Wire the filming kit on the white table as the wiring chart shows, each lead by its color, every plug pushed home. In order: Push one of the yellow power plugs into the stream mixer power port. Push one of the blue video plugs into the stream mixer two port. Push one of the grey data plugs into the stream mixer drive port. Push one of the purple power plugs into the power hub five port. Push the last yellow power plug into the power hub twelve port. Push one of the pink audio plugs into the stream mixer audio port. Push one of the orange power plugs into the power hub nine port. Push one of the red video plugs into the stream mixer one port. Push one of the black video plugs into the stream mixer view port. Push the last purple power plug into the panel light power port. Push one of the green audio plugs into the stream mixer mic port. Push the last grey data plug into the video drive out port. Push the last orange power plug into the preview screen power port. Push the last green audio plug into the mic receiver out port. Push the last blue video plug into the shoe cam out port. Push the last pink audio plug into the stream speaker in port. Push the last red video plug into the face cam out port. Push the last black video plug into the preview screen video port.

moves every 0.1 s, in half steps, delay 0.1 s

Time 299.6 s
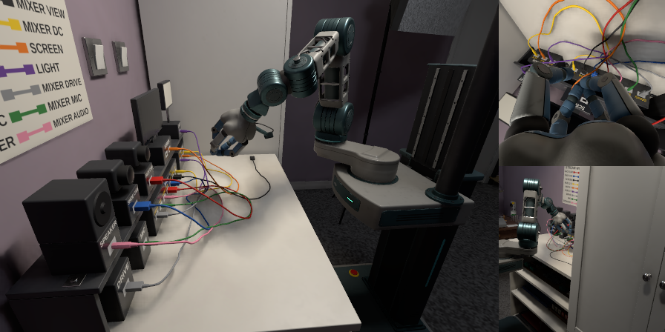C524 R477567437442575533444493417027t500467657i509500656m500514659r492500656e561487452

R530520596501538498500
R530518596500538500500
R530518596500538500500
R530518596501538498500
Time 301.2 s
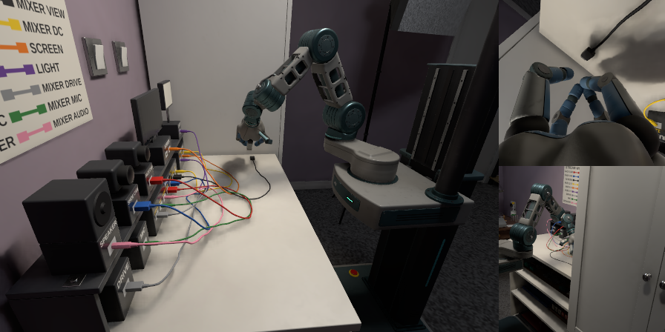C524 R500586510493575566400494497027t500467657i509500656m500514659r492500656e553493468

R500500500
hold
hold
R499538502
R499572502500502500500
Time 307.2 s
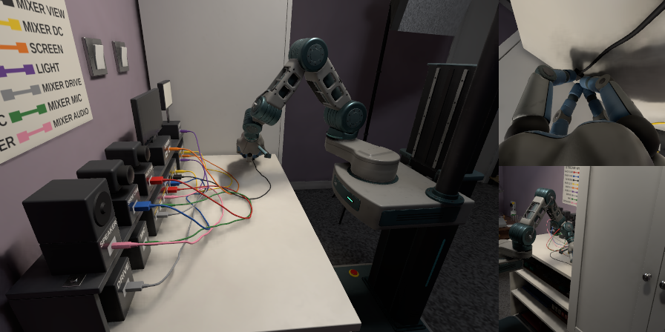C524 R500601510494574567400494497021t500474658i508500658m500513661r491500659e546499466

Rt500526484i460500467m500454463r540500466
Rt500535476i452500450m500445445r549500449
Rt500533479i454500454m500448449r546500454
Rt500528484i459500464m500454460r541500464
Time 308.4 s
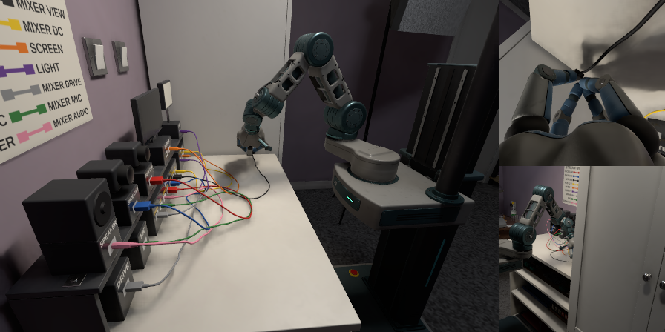C524 R500593510494575566400494497018t500474657i506500657m500511660r493500658e550495467

hold
hold
R495468487500490500500
R491440472500480500500
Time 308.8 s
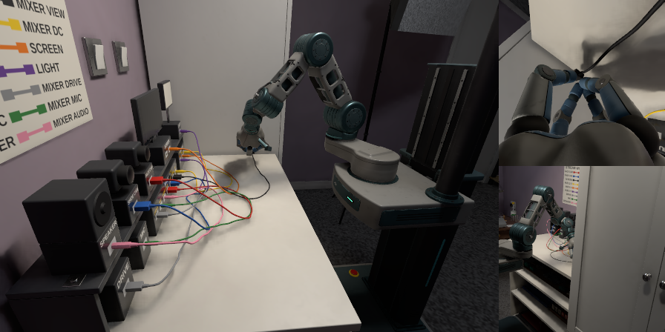C524 R500593510493574566400494497018t500474657i506500657m500511660r493500658e549495467

R489438457500470500500
R484454450501466498500t500520490i469500477m500463473r532500477
R483460448501464498500t500524487i464500471m500458467r536500471
R483458448500462500500t500527484i460500465m500454461r540500465
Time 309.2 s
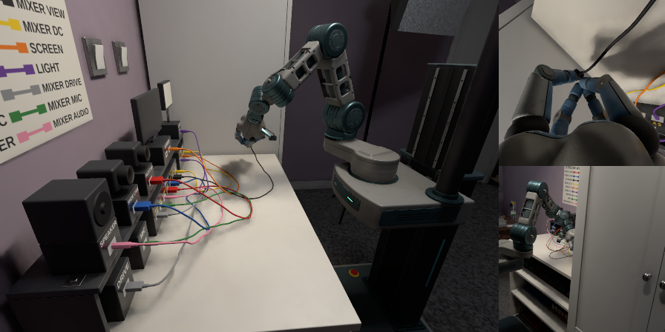C524 R497581500479575563404495474018t500474657i506500657m500511660r493500658e559489467

R484458450500462500500t500524487i464500471m500458467r536500471
R482460449500464500500t500527484i461500465m500455461r540500465
R481460447498464499500t500530482i457500460m500451455r543500459
R483460448498462499500t500533479i454500454m500448449r546500454
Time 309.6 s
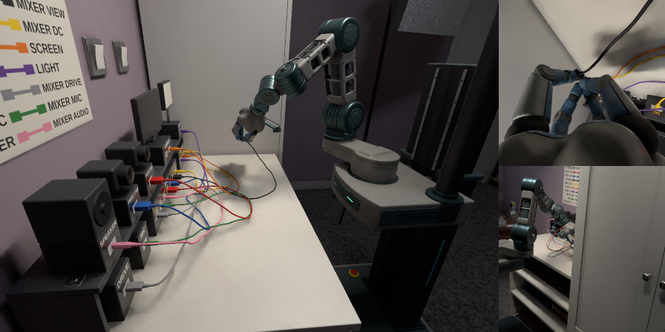C524 R492572489462575555414494449017t500474657i506500657m500511660r494500657e568485469

R483462448500462500500t500534478i453500451m500447446r548500451
R479468446500462500500
R477478441500462500500t500533480i454500455m500449450r546500455
R475484440500464500500t500533479i454500454m500449449r546500454
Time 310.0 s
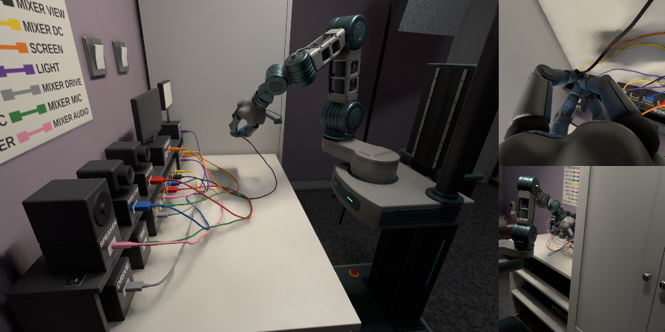C524 R488564477449575542432495427017t500474657i506500657m500511660r494500657e575483472

R473488436500464500500m500449450
R473490436497462501500t500528484i459500464m500454460r541500464
R473490436497462501500t500523488i466500472m500460468r535500472
R474490437500462500500t500518491i471500479m500466476r529500479
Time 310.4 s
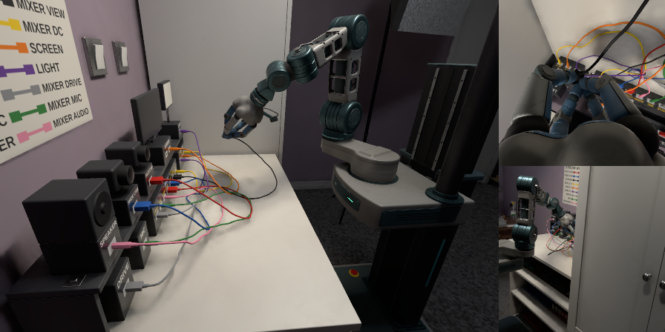C524 R482562463439575526454494411017t500474657i506500657m500511660r494500657e577483473

R473490436500462500500i472500480r528500480
R473490436500462500500i471500479r529500479
R473490436499462502500
R471492435499462502500t500522489i466500474m500460470r534500474
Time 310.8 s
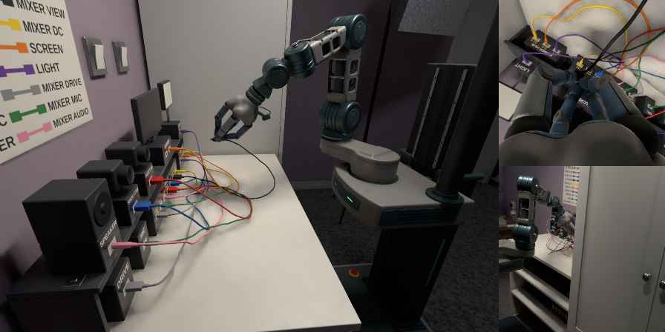C524 R476560449434575509480495402018t500474657i506500657m500511660r493500658e576483473

R462496436498464499500t500518491i471500479m500465475r529500479
R449502434498466499500t500522489i466500474m500461470r534500474
R431518441500474500500t500525486i462500468m500456464r538500468
R418528453500484500500t500528483i458500462m500453458r542500462e426526465
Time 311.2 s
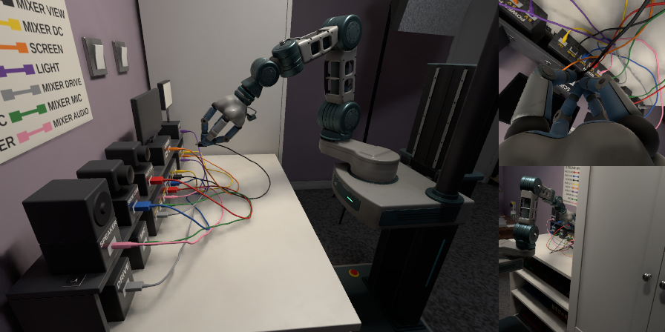C524 R467560434435575492506495400018t500474657i506500657m500511660r494500658e570484470

R421526471499492502500t500532481i455500457m500449452r545500457
R433518488t500534477i453500450m500447445r548500450
R453508496m500447446
R472504498i453500451
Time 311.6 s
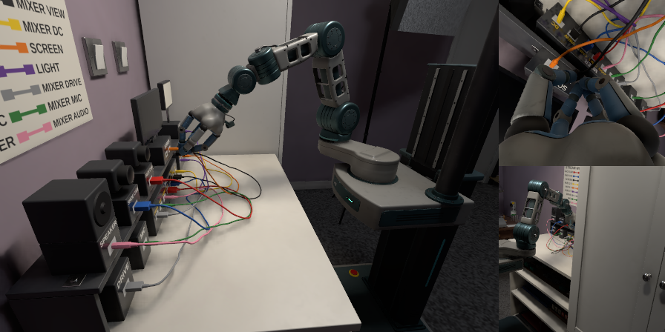C524 R451565429435575489511495401017t500474657i506500657m500511660r494500657e556488463

R485500499t500533480i454500455m500449450r546500455
R489498499500500500500t500528484i459500464m500454460r541500464
R489500499t500523488i465500472m500460468r535500472
R489500499t500517492i472500480m500467477r528500480
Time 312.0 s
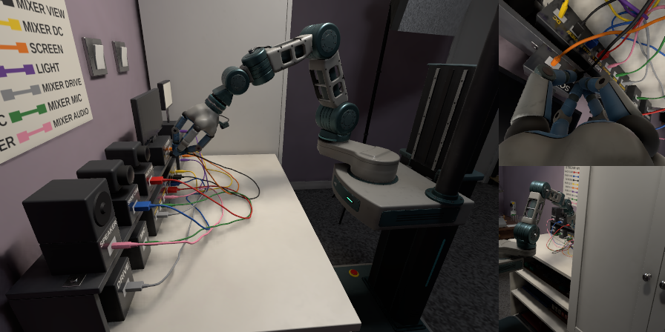C524 R448565428435575488511495401017t500474656i506500657m500511660r494500657e552490462

R489500499i474500481m500468478r526500481
R489498499t500520490i469500476m500463472r531500476
R489498499499500502500t500523488i464500471m500458467r536500471
Rt500527485i460500465m500454461r540500465
